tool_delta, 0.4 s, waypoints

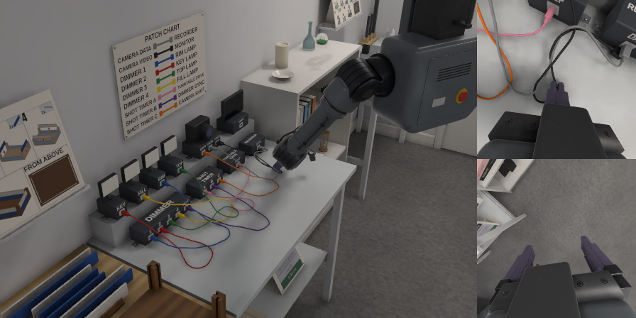R 807 950 2075, 0 100 0, 88 0 47, 94. L 162 1107 1801, -54 83 16, 28 0 96, 3. Base. Camera 1126, 0 51 86, 100 0 0

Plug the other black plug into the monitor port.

R500500500 L486499489485499522497 B500500500
